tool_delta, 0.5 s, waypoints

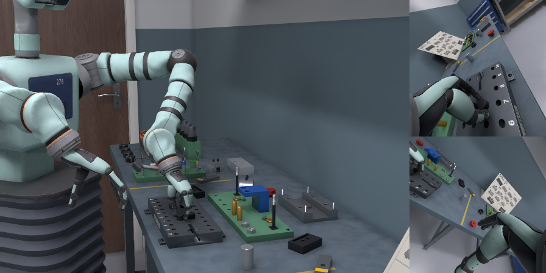R -208 314 904, 0 100 0, 100 0 -9, 81, tips 13 -10 103, 18 89 104, 3 90 105. L -65 456 1221, -1 100 0, -72 0 70, 14, tips 12 -21 105, 13 -57 105, 6 -38 53. Base. Camera 500, 0 20 98, 100 1 0

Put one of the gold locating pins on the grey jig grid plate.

R500500500500500500500t500500500 L491493473500500497499t500500500i500500500m500502507
